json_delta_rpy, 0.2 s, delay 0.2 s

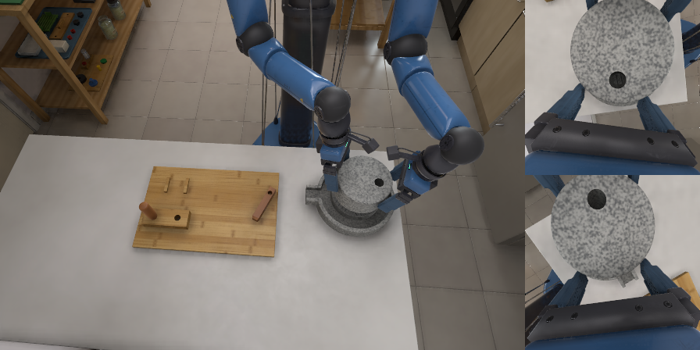R 471 90 133, 21 22 -95, 93 -34 13, 94. L 518 218 133, 2 -32 -95, -93 34 -14, 94. Base. Camera 880 -58 883, -46 -6 -89, -7 100 -3

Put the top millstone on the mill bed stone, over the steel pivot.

{"right": {"position": {"x": -0.1, "y": 0.4, "z": -6.7}}, "left": {"position": {"x": -0.5, "y": 0.3, "z": -6.6}}}
